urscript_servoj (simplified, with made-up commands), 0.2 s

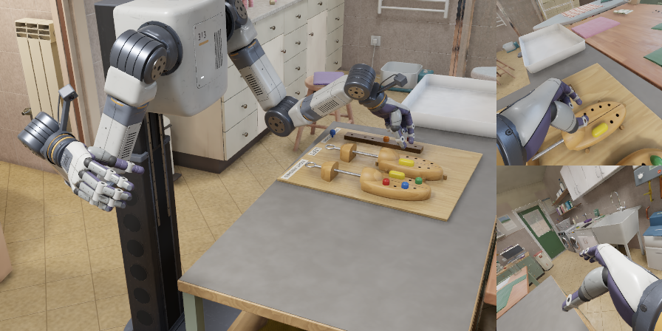R joints -20 4 96 137 86 -77 34, 224 -513 254, 87 31 -38, 40 -90 18, 96, tips 15 -12 123, 21 106 124, 4 106 125, -13 107 122, -28 104 102. L joints 25 9 -21 105 -20 -103 92, 598 212 82, 40 -17 -90, -30 -95 5, 14, tips 15 -26 124, 15 -67 125, 7 -44 74, -10 -41 65, -21 -39 59. Torso joints 744. Base. Camera 788 -1280 725, -36 82 -44, 92 39 -3
right: servoj([-0.3557, 0.0620, 1.6758, 2.3891, 1.5063, -1.3419, 0.5890])
right: rq_move(0)
right: set_thumb([0.015, -0.012, 0.123])
right: set_index([0.021, 0.106, 0.124])
right: set_middle([0.004, 0.106, 0.125])
right: set_ring([-0.013, 0.107, 0.122])
right: set_little([-0.028, 0.104, 0.102])
left: servoj([0.4413, 0.1500, -0.3617, 1.8362, -0.3449, -1.8032, 1.6109])
left: rq_move(217)
left: set_thumb([0.015, -0.026, 0.124])
left: set_index([0.015, -0.067, 0.125])
left: set_middle([0.007, -0.044, 0.074])
left: set_ring([-0.010, -0.041, 0.065])
left: set_little([-0.021, -0.039, 0.059])
set_torso([0.744])
set_base([0.000, 0.000, 0.0000])

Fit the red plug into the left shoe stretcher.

right: servoj([-0.3558, 0.0616, 1.6773, 2.3881, 1.5079, -1.3420, 0.5885])
left: servoj([0.3321, 0.2724, -0.2523, 1.9506, -0.1570, -1.6274, 1.5188])
left: rq_move(220)
left: set_thumb([0.015, -0.027, 0.125])
left: set_middle([0.006, -0.044, 0.074])
left: set_ring([-0.010, -0.040, 0.065])
set_base([0.000, 0.000, -0.0003])
